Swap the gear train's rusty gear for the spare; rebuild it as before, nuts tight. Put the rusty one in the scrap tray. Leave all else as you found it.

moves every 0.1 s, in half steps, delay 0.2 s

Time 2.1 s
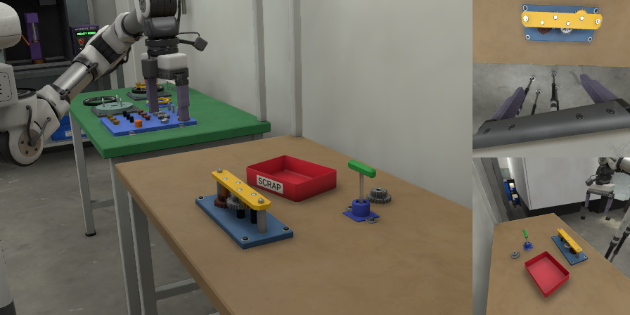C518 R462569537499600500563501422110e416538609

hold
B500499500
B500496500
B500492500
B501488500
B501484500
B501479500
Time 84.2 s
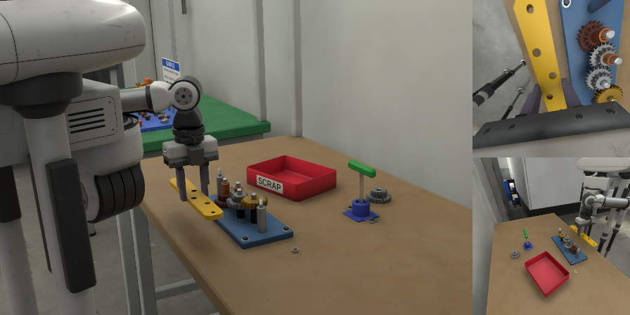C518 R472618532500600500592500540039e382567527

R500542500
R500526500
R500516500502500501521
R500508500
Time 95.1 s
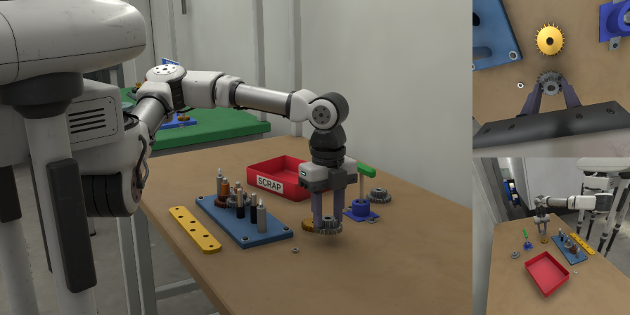C518 R542625509499600500591501540038e462556547

hold
R500502500
hold
hold
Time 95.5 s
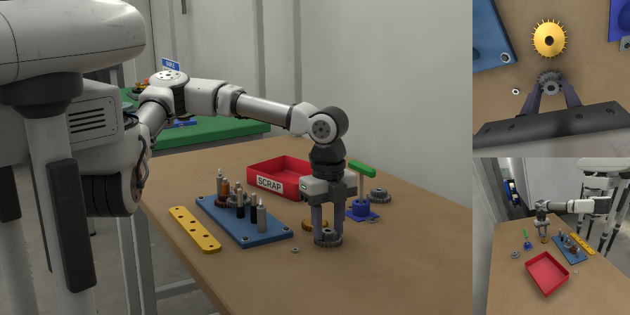C518 R542631509499600499592501540047e462559548

hold
R500484500
R498464503
R486442512500500500497
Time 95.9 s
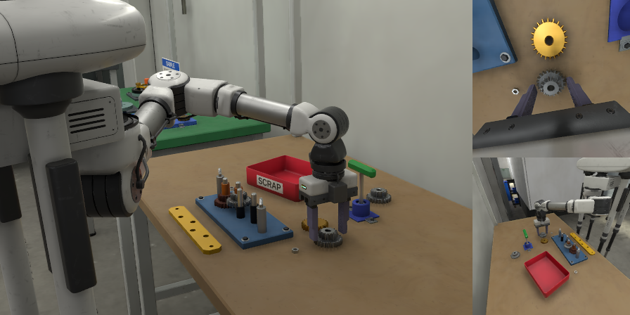C518 R542631509499600499592501540059e462559548

R472430524500500500495
R456426537
R445432549500500500496
R435450559
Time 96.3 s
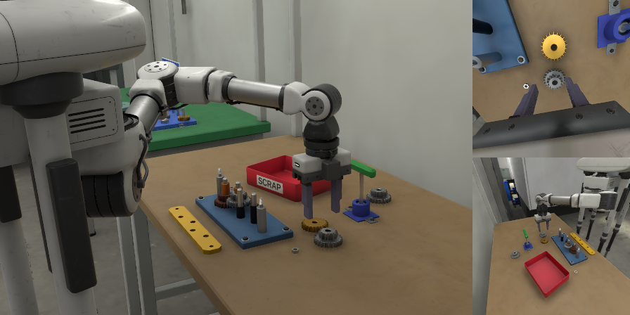C518 R538618512499600500591501540054e457554547

R426470564500500500497
R422486569
R422494572500500503497
R422498572
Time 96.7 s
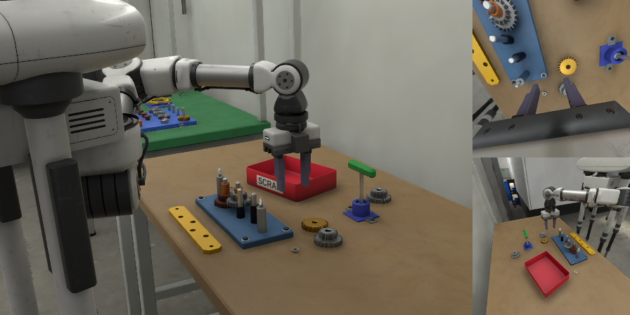C518 R524608525500600499591500540047e439550547

R421498570502500501497
R422498569
R427500565
R445518551
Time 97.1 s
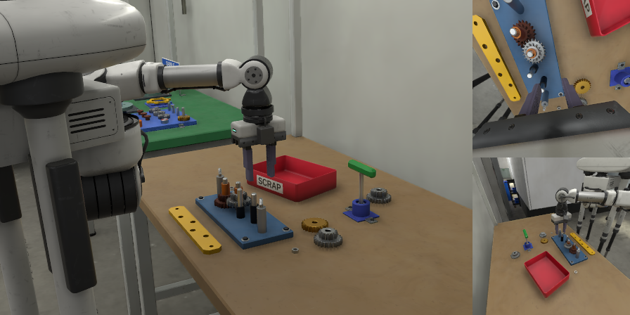C518 R507608540500600500592501540041e420553545

R466538532
R483546515
R495542506
R500534500
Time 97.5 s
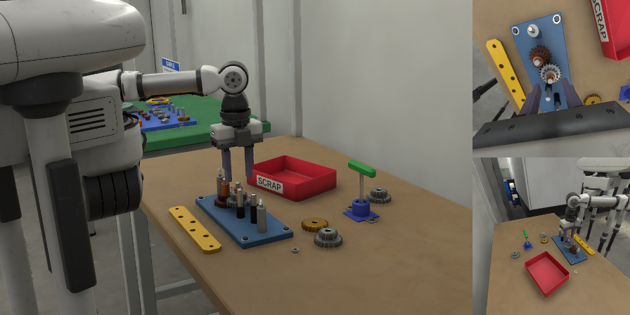C518 R497613549499600500592501540041e407558542

R501526498
R501514498
hold
hold
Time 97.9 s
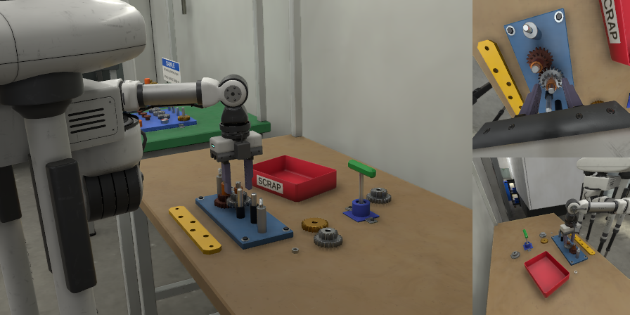C518 R496619549499600500592501540041e407561542

R500500500500500500468
hold
hold
hold
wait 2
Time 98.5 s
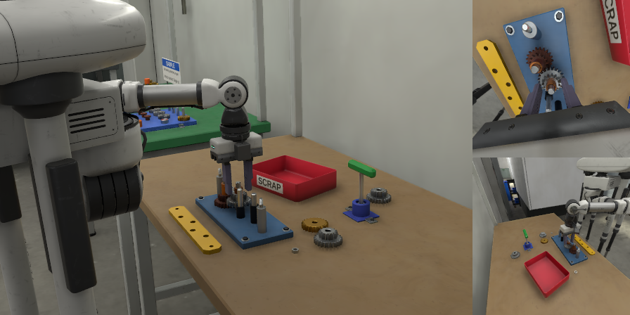C518 R496620549499600500592501540031e407561542

hold
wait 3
R500488500
R500474500
R500460500
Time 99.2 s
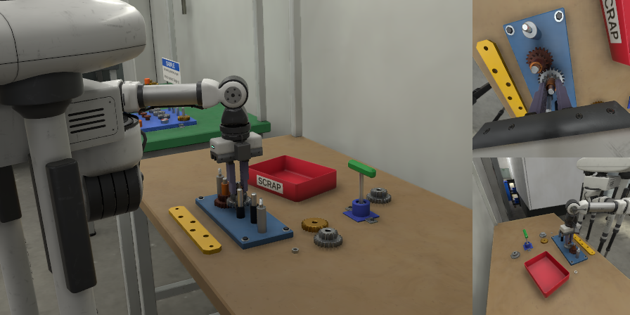C518 R496620549499600500592501540018e407561542

R504452501
R521454506
R543464513
R574484522
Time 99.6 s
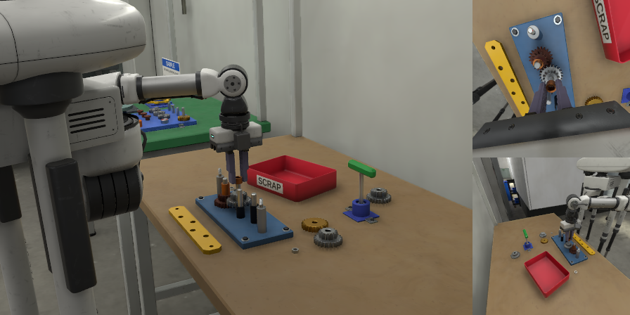C518 R497612549499600500591501540018e407558542

R592504528
R585536525
R561566519
R536588512
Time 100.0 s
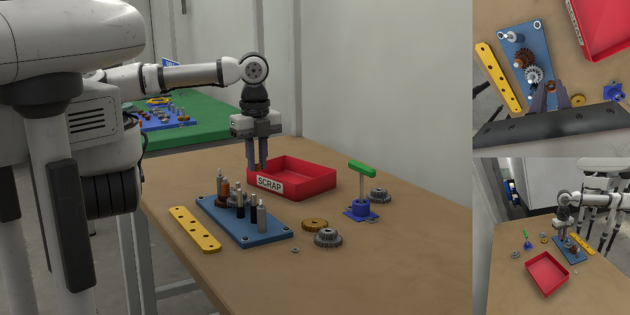C518 R510608553499600499591501540018e421555546

R517594508
R506580502
R500558500
R500536500
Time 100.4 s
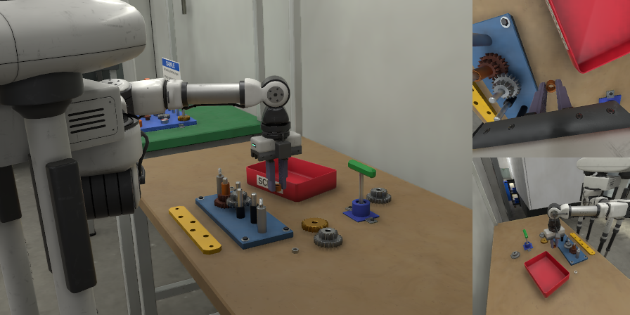C518 R519625556499600500592501540018e430563550

R500522500498500499522
R500510500
R500504500500500500500
hold
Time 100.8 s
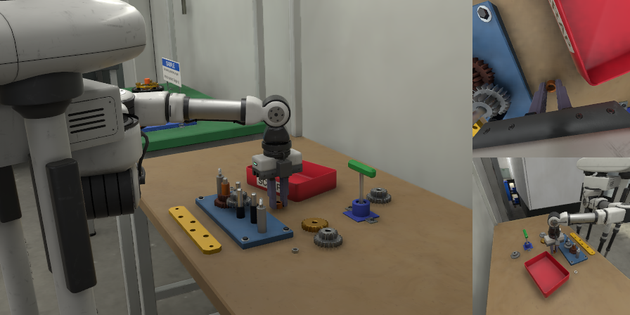C518 R520633556499600500592501540018e430568550

hold
hold
hold
hold
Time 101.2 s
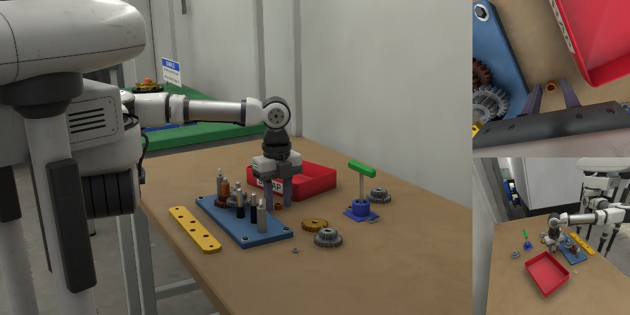C518 R520634556499600500592501540040e430568550

R500484500
R498464499
R496436499
R494416498500500500505
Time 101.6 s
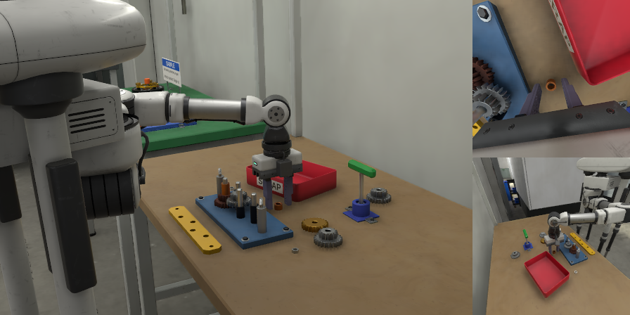C518 R520632556499600499592501540040e430568550

R488410496
R476416492500500500512
R449438484
R424464477500500500506
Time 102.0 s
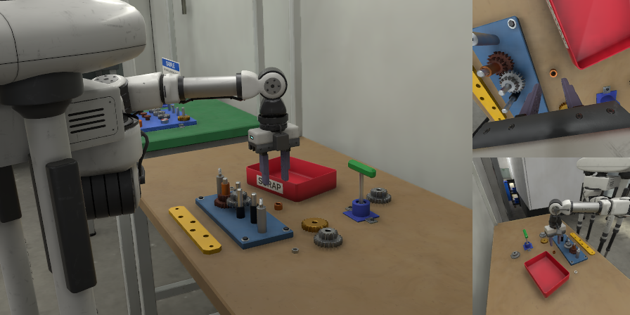C518 R518615556499600500591501540046e429560549

R413488476
R417504477
R442530483499500502500
R472554491
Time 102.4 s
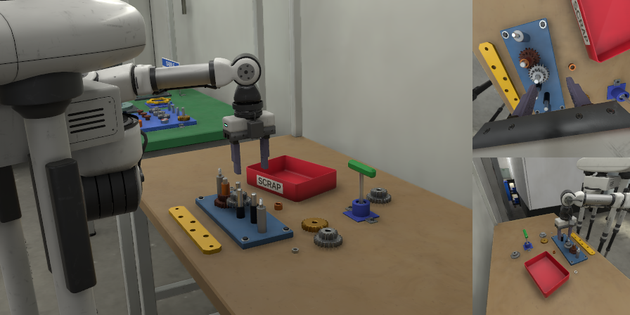C518 R502608551500600500591500540058e415555544

R491560498
R498552499
R500538500
R500528500
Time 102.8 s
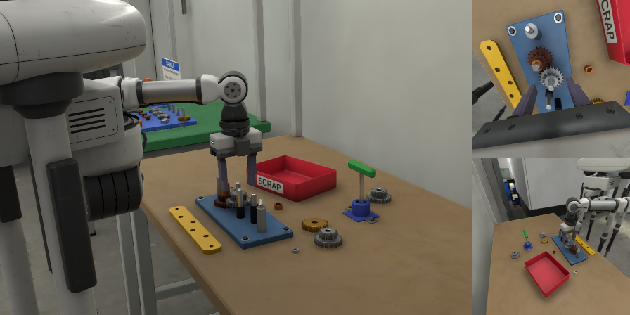C518 R496618549499600499592501540058e407560542

hold
R500504500
hold
R500500500500500500469
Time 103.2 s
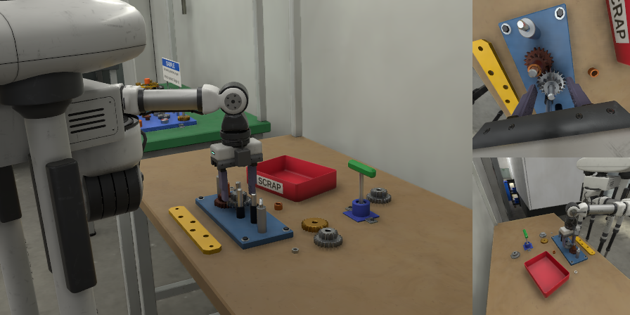C518 R496623549499600499592501540058e407563543

hold
hold
hold
hold
hold
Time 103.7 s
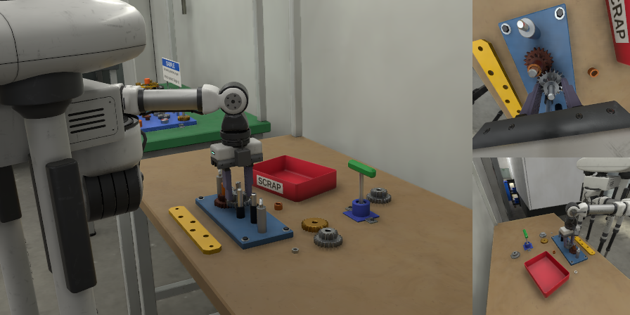C518 R496623549499600499592501540039e407563543

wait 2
R500486500
R500472500
R500454500
R500444500
R500440500
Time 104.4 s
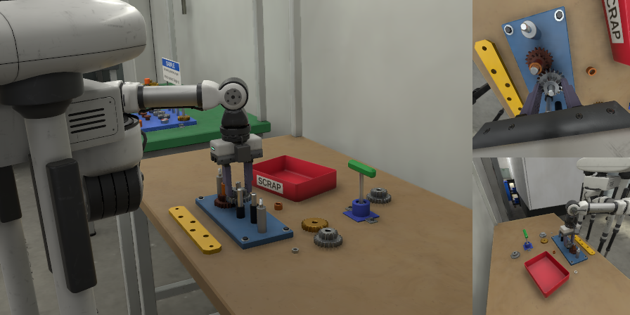C518 R496620549499600499592501540039e407561542

R503442500
R518450496
R539460492
R567478488
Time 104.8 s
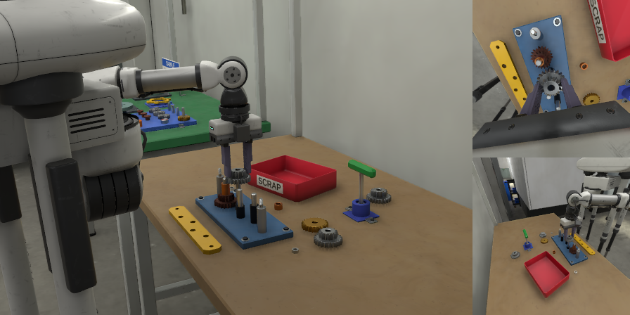C518 R497608549499600499591501540039e407556541

R589496485
R598512484
R595526485
R581548486
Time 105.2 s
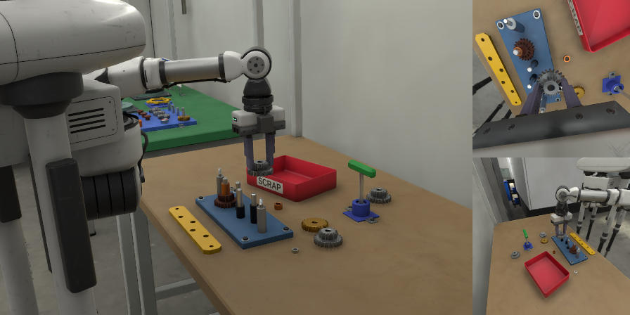C518 R512605547499600499591501540039e420552545

R564570489
R538582494
R517582498
R504564501
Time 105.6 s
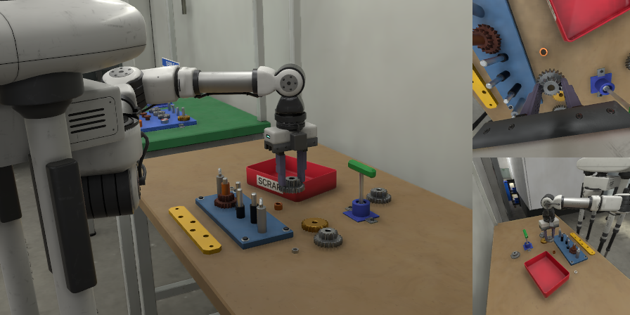C518 R528616544499600500592501540039e437556549

R500544500
R500526500
R500518500500500500520
R500508500
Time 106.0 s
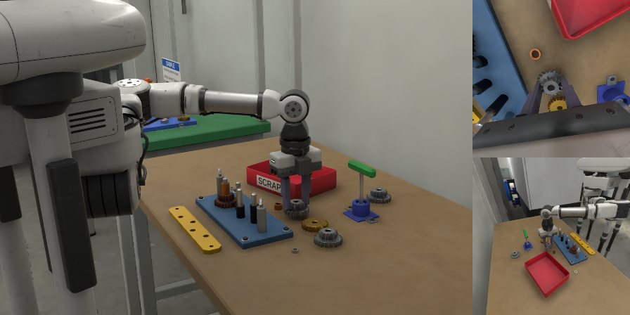C518 R529629544499600500592501540039e440563550

hold
hold
hold
hold
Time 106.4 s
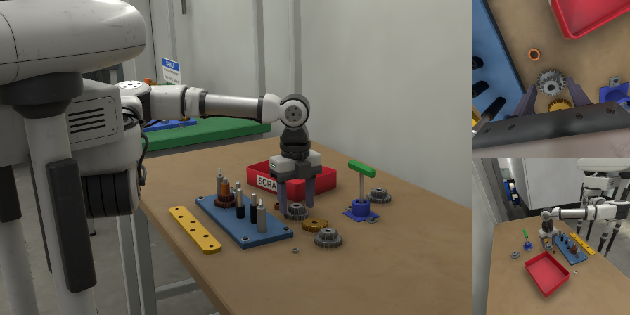C518 R529631544499600500592501540059e440564551

R500484500
R497464500
R489440504
R477424507500500500494
R457420513
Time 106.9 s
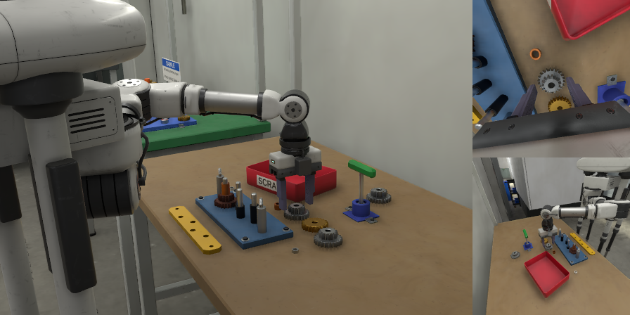C518 R529627544499600500592501540059e440562550

R437430520500500500490
R419452526
R406476531500500500495
R402490533
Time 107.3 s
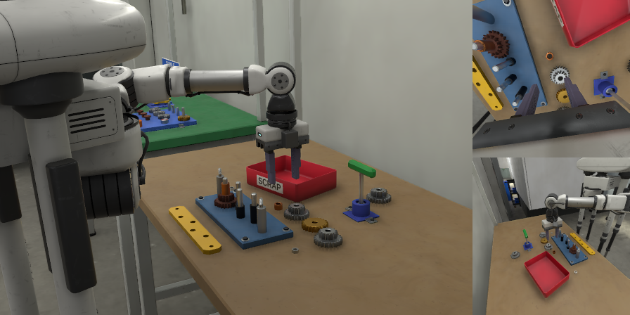C518 R521611547499600500592501540049e431555548

R402496533499500502497
R410502529
R422512526
R451532518
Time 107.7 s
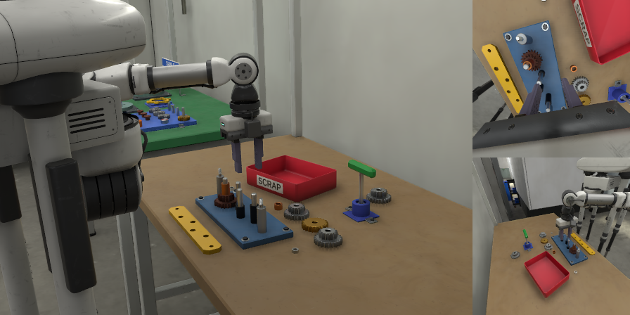C518 R500608553500600500592500540041e411555542

R477552510
R492556504
R497546500
R500534500
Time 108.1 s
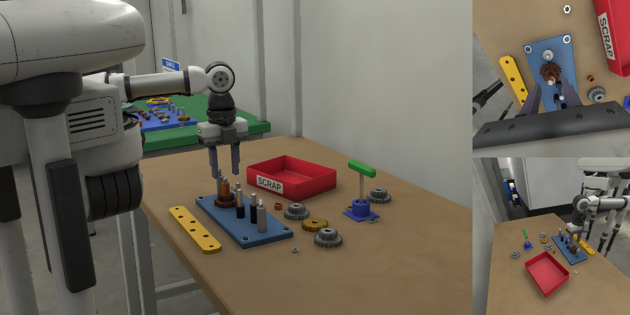C518 R489614557500600499592501540041e401559539

R503526500
hold
R500504500
hold
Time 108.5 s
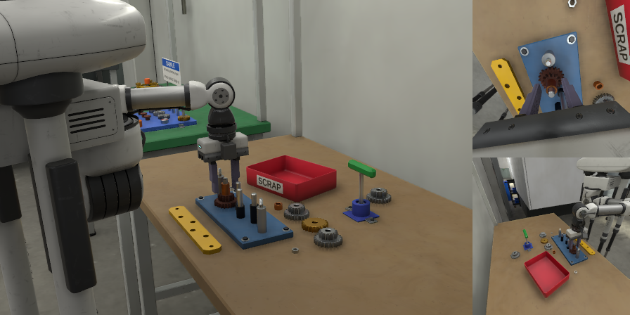C518 R489622557499600499592501540041e400563539

R499500502500500500468
hold
hold
hold
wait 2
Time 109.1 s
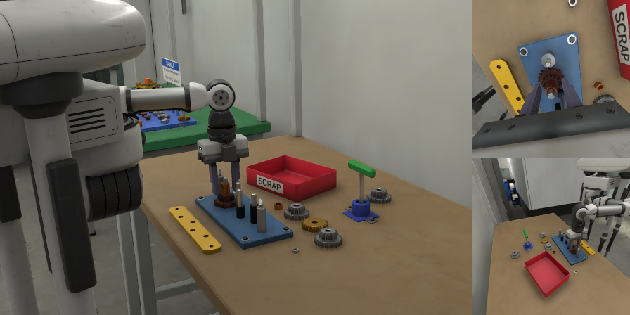C518 R488623557499600499592501540038e400563539

hold
hold
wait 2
R501482498
R501462498
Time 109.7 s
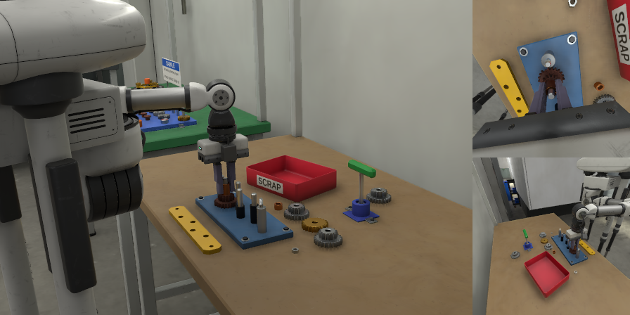C518 R489622557499600499592501540018e400563539

R498444499
R499436502
R491444518
R482458539
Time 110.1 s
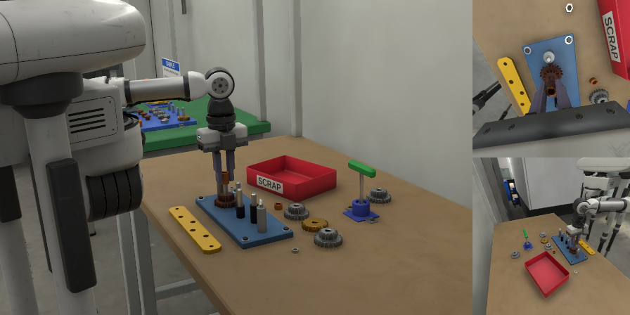C518 R488614557500600499592501540018e401560539

R470480568
R465496589
R461506596
R463514590
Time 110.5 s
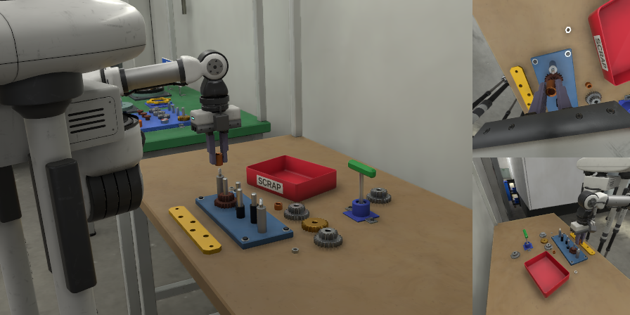C518 R484607568500600499592501540018e400557538

R473542565
R484570538
R494588518
R498590506
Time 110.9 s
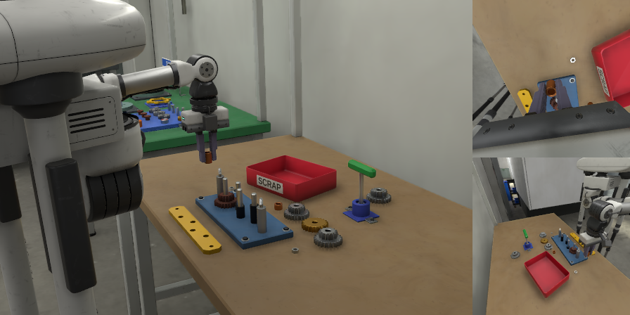C518 R477613584499600499592501540018e400561539

R500574500
R500552500
R500532500
R500520500500500500522
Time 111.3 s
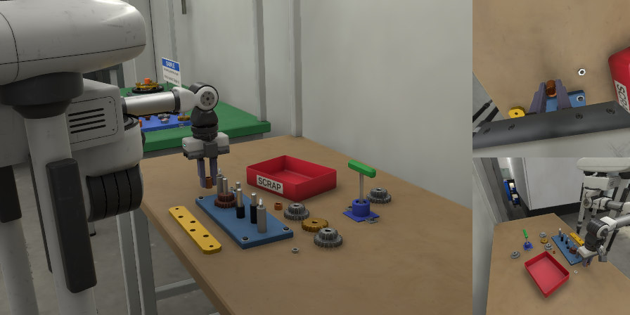C518 R476630585499600499592501540018e399570540

R500510500
hold
hold
hold
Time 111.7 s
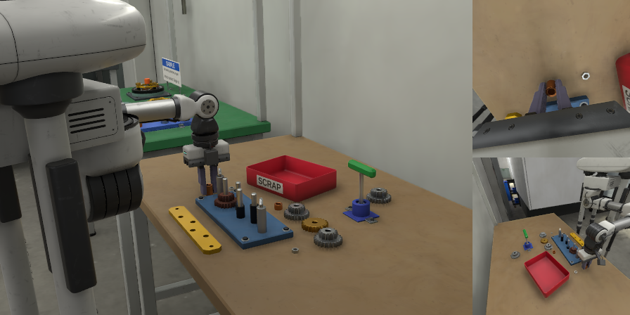C518 R476634585499600499592501540018e399572540

hold
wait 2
R500472500
R500444500500500500503
R501422498
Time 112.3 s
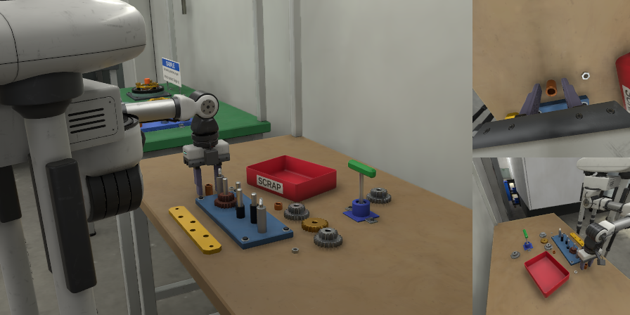C518 R476634585499600499592501540040e399572540

R501414496500500500507
R507416485
R512428471500500500507
R523454444
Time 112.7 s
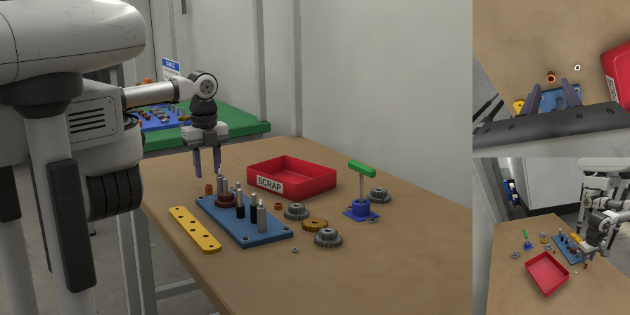C518 R477621585499600499592501540040e399565539

R534478420500500500505
R538492408
R537500410
R532514426
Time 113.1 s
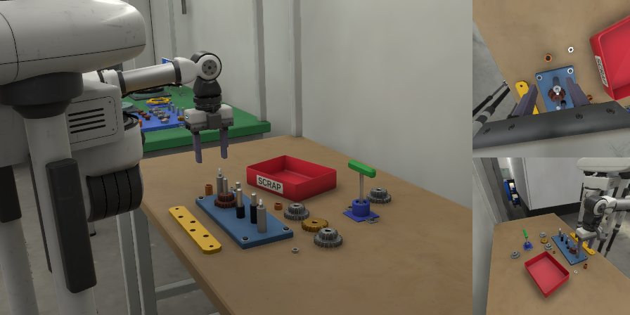C518 R480608576499600500592501540056e399558538

R523530447
R513554473
R504570491500500500503
R500566500
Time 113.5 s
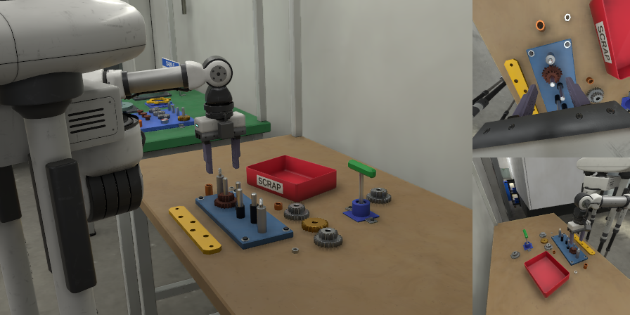C518 R488610558499600500592501540057e400558538

R499550502
R500534500
R500524500
R502512501
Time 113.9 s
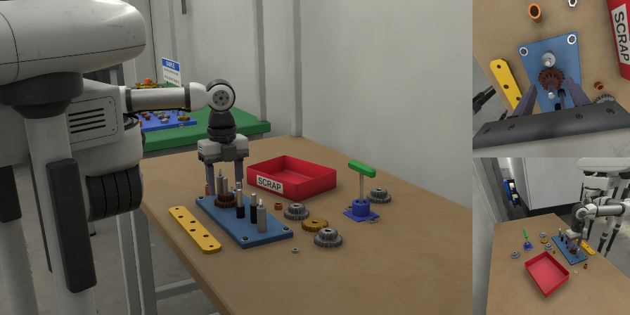C518 R488624557499600500592501540060e400564540

hold
R500500500
R498500499499500502467
hold
